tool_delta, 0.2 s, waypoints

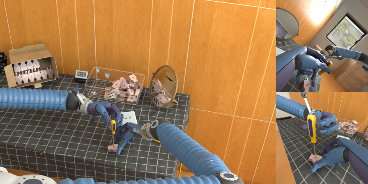R -45 1309 1239, -62 77 -17, -26 1 96, 37, tips 15 4 144, 15 78 142, 6 35 80, -9 31 70. L -62 1193 1242, 39 2 -92, -92 3 -39, 13, tips 17 -27 145, 24 -55 142, 7 -55 143, -9 -29 61. Camera 1936, 2 64 77, 100 -3 0

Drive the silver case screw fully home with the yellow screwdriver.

R500500500500500500499t500500500i500500500m500500501r500500499 L506500500502500499487t501470497i497515494m498513493r500500500
